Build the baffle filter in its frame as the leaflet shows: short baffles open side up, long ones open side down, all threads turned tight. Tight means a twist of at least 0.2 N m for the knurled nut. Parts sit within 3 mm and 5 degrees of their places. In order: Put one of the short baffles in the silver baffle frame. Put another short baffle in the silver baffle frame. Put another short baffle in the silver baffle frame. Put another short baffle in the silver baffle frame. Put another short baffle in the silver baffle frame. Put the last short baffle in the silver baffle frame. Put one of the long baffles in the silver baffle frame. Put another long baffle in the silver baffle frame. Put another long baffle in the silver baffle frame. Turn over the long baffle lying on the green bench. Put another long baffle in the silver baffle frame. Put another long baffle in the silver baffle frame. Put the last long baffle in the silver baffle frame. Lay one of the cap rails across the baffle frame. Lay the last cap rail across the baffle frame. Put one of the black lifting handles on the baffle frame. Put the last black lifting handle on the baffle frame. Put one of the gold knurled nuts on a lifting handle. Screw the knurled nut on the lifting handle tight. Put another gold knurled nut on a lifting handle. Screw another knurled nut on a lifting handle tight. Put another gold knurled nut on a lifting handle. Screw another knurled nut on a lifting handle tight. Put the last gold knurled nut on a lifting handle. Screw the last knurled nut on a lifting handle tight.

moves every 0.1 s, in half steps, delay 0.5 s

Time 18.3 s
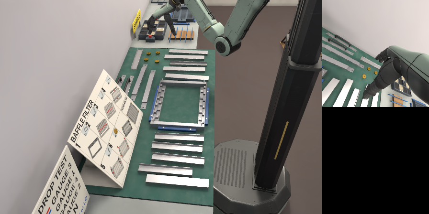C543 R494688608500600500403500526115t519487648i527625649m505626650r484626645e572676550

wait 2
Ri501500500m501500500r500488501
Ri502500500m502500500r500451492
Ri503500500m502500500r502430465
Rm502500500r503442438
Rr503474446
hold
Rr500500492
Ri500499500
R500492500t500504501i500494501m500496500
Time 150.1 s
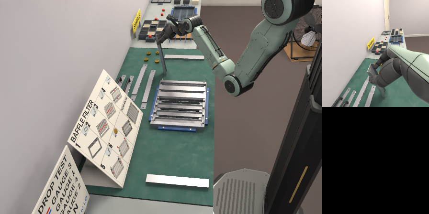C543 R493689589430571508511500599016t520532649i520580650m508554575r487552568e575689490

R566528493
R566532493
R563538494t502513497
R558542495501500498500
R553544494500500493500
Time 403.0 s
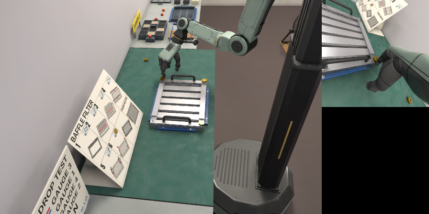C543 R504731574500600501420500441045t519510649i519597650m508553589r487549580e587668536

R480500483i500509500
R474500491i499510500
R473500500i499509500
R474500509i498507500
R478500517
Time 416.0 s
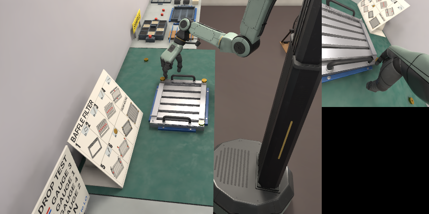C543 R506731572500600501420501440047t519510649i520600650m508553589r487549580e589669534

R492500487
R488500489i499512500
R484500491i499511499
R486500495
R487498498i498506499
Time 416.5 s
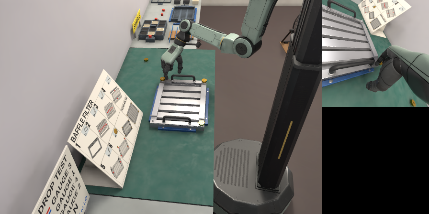C543 R506731569500600501420501440045t519510649i520597650m508553589r487549580e590669532

R486498500i498503499
R487500501i498499500
R489500502i499497500
R489500502i499495501
R488500506i499494501
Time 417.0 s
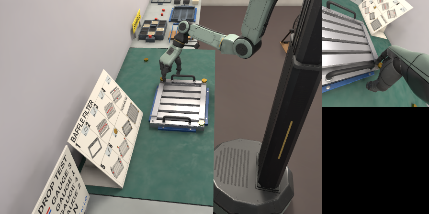C543 R504732566501600501420501440050t519510649i521606650m508553589r487549580e590669532

R489498509i499494501
R490498510i500493500
R493500510i500493500
R496500512i500492500
R497500515i500492500
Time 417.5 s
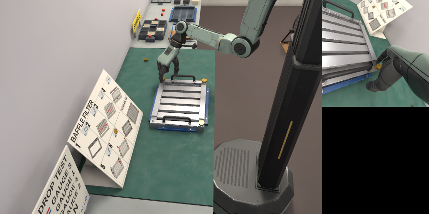C543 R501732566500600501420501440051t519510649i519608649m508553589r487549580e588669533

R498500516i500491500
R497500518i499490500
R502500518i499488500
R506500516i499487500
R508500513i501488500
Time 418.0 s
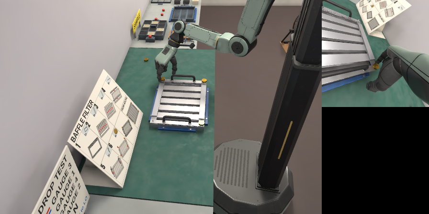C543 R498732567500600501420501440050t519510649i519606650m508553589r487549580e585668535

R509500511i502488500
R513500509i503488500
R514500505
R515500503i502495500
R513500502i502498500
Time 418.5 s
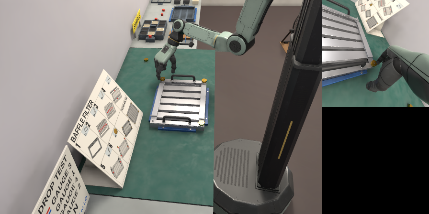C543 R497732571500600501420500440049t519510649i518605649m508553589r487549580e584668537

R512500501i501503501
R512500501i501504501
R513502499i501505501
R511502498i501505500
R511500495i501505500
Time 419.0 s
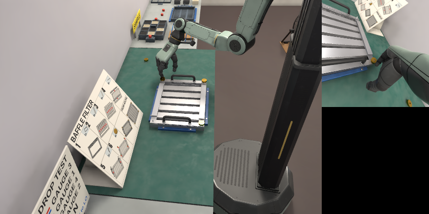C543 R500731574500600501420500441043t520510649i519593649m508553589r487549580e584668538

R510500493i501505500
R511500488i501505500
R512500486
R501498498500500500500i503505500
R495500507500500500500
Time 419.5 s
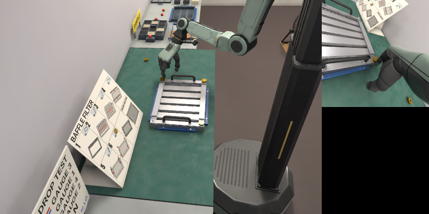C543 R503731574500600501420500441045t519510649i520597650m508553589r487549580e586668537

R497500505500498500500
Ri500505499
Ri499504499
hold
R498500499500500500500i498504500
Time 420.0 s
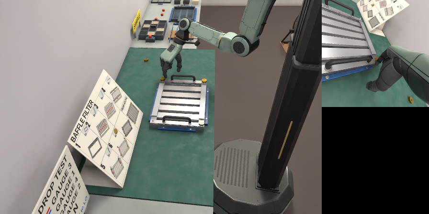C543 R505731573500600501419501441047t519510649i521600650m508553589r487549580e588668535

R499496502
R499490502
R492486497500500500500i499504500
R488484489
R480484483i499503500
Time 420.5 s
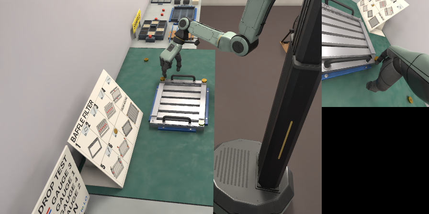C543 R505731574500600501420501440047t519511649i521601650m508553589r487549580e587668536

R470488476
R467492477i500498500
R471494479i501497500
R479496485
R489498492
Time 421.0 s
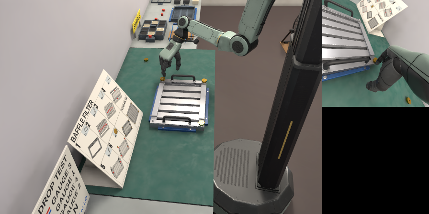C543 R504729573500600501420501440047t519510649i519601650m508553589r487549580e587668536

hold
hold
hold
hold
hold
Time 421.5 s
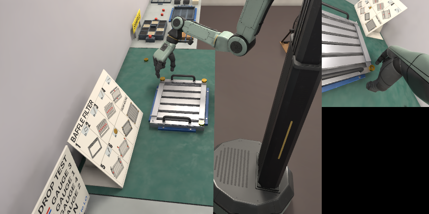C543 R496726568500600501420501440048t519510649i519602650m508553589r487549580e584668536

Rt500496501i502505501m499500510
R498500499t500488501i505513501m498508532
Rt500481500i509519500m498539553
R500500500t500482498i507516498m500566546
Ri506509498m502555524
Rm503532504
Rm501514500
hold
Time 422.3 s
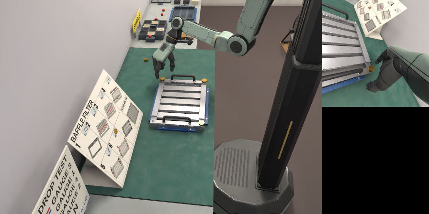C543 R495726567500600501420500440057t519505650i522609651m507553604r487549580e584668536

Rt500502501i500499500m500494501
R498500496498498499500t500506501i500496500m500488500
R497500493t500509501i500494499m500489500
R495500494499498502500t500511501i501495498m500491500
R495502494m500491500
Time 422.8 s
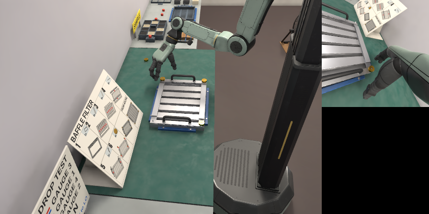C543 R495726567500600501420500440115t519487648i530622650m508621650r487549580e584668536

R496502492499498502500t500506499i500496499m500490500
R496500492497498500500t500504499i500493500m500490500
R495500494497498500500t500507499i500491500m500489500
R495502494499498502500t500509500i500490500m500489500
R496502495499498502500t500510500i500489500m500489500
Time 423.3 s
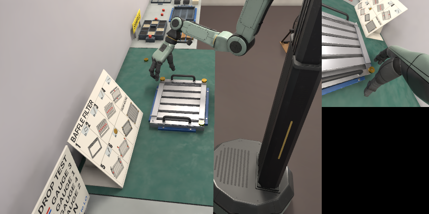C543 R495726566500600500421500439096t519496650i530612651m508611650r487549580e584668536

R498504496t500510500i500489500m500489500
R498504499499498502500t500510500i500489500m500489500
R498504499499496502500t500510500i500489500m500494500
R498502499500492500500t500510500i500489500m500496500
R500502500500486500500t500510500i500495500
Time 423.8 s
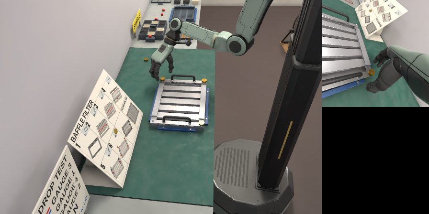C543 R493727564499600499422498438071t519508649i531601650m508594650r487549580e583668536

R500504500500486500500t500506500
R500504500500486500500t500503499i500497499m500497499r500500499
R500504500500484500500t500501500i500499500m500500499r500499500
R499502502500482500500t500504500i500498500
R500504500500476500500t500504500m500499500
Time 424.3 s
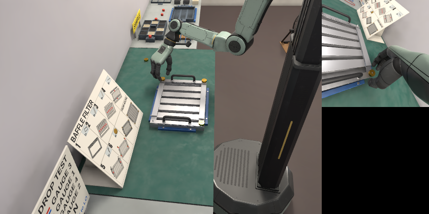C543 R493728563498600498424497435039t519524649i531583650m508581650r487549580e582667537

R500504500500470500500t500501500m500500501
R499504502498468499500t500501500r500501500
R499504502498466499500m500501500
R498504499501466498500
R498504499501468498500
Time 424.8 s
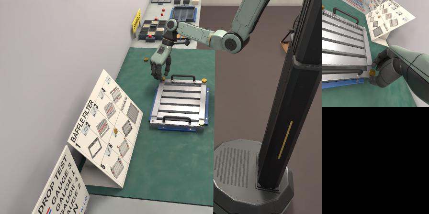C543 R493729564498600498436497424030t519530649i531580650m508579649r487548579e578666540

R499504502500468500500
R499506502500468500500
R500506500500468500500
R498502499500472500500
hold
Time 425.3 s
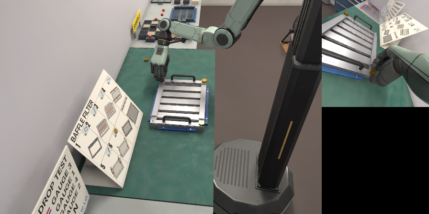C543 R493730564500600497462497407027t520533649i531579650m508579650r487549580e569663546

R500500500
hold
hold
hold
Rt500503500i500498500m500498500
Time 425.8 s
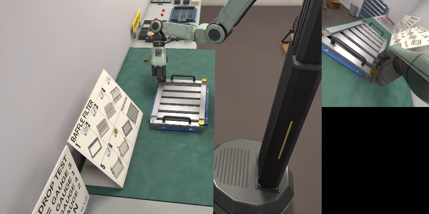C543 R492732564500600497492497400027t520533649i531579650m508579650r487549580e560658550

Rt500505500i500496500m500495500
Rt500505500i500496500
Rt500505500i500495500m501500500
Rt500501500i500499500m500499500
Rt501514495i499494498m500492497r500500498
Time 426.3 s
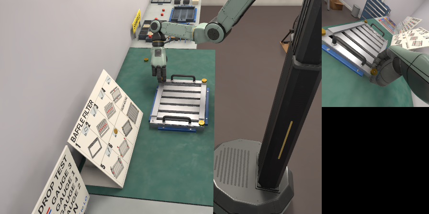C543 R492732564500600497493497400027t520533649i531579650m508579650r487549580e560658550

Rt502525490i498489495m499486494r500500496
Rt503526490i498487496m499486494
R502500501500508500500i498488496r500500497
R501498498500516500500r500500497
R501498498500518500500r500500497
R501500498500518500500r500501497
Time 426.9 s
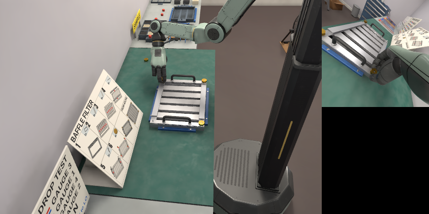C543 R492732564500600497493497400018t520539649i531575650m508576650r487549579e560658550

R500500500500518500500t505529489i497487496m500485494r500501497
R500498500500518500500t506532487i497485495m500484493r500501497
R500498500500518500500t507535485i497483494m499482492r500501497
R500500500500518500500r500501497
R500500500502518501500r500501498
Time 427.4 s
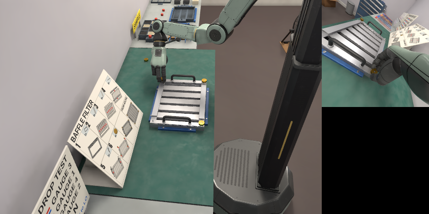C543 R492732564500600497483497401015t519540648i531574649m508575649r487549573e562660549

R500498500502518501500
R500500500500520500500
R500500500500520500500
R500498500500518500500
R500498500500518500500
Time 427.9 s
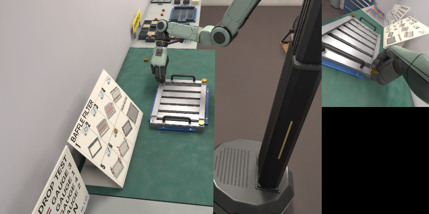C543 R493732564500600497467497406014t518540648i531573649m507574649r487551568e567662547

R500500500500518500500t509535484
R500500500502518501500
R500500500502520501500
R500498500500520500500
R500498500500518500500
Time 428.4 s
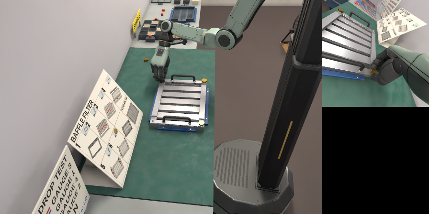C543 R493732564499600497451497413014t517541648i531573649m507574650r487551568e572664544

R498500499500518500500
R500500500500518500500
R500498500502520501500t510535484i496482493
R498498499502520501500
R498500499500518500500
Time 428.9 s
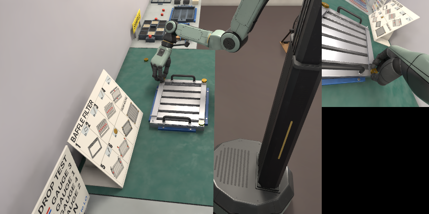C543 R493732564499600497436497423014t517541648i532573649m507575650r487551568e577666541

R500498500500518500500
R500498500500518500500
R500500500500512500500t511535485m500481491
hold
hold
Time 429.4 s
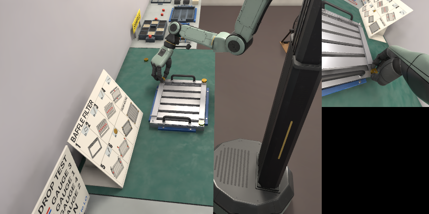C543 R493732563498600498424497435014t517541648i531573649m507575650r487551568e582667537

Rt512535484
hold
R499500502
hold
hold
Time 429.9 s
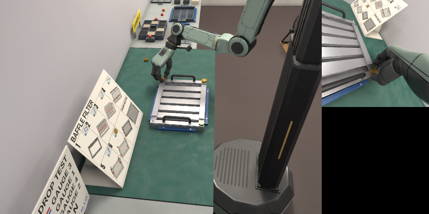C543 R493732563498600498418497444014t517541648i531573649m507575650r487551568e585668535

Rt507519494i498491497m500490496
Rt499500500i500499500m500499500
Rt500499500i500501500m500501500
hold
Rt501500500i499501500
Rt501500500i499501500m500501500
Rt501496500i499504500m500504500
Rt501496499i500504499m500505499
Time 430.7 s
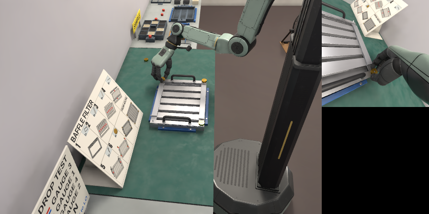C543 R493732563498600498417497444017t516539648i532574650m507576650r487551568e585668535

Rm500502499
Ri500501500m500499500r500499501
Rt501499501i500499501r500498506
Rr500497508
Rt502499501i499499500m501500500r500498508
Rr500500506
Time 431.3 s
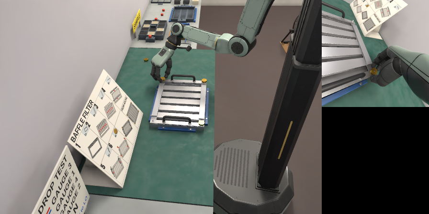C543 R493732564498600498417497444025t517535648i531579650m507580650r487551568e585668535

hold
hold
R500492500
R500484500
R502474501
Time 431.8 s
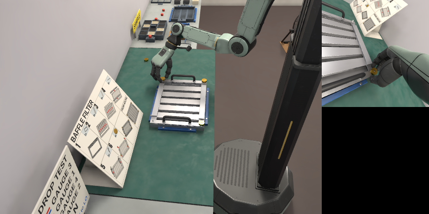C543 R493732564498600498417497444027t518533648i531579650m508579650r487548576e585668535

R500468500
R500480500r500500501
hold
R500500500
hold
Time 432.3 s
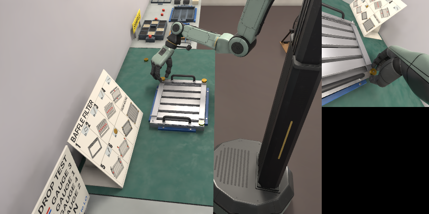C543 R493730564498600498417497444027t519533648i531579650m508579650r487549579e585668535

hold
Rt500495501i500507502m499496497
Rt500481503i497522504m498481483
Rt500466501i493535501m499476464
Rt500462498i493534497m501479454
Rt500473496i493523495m501493462
Ri495511496m501499479
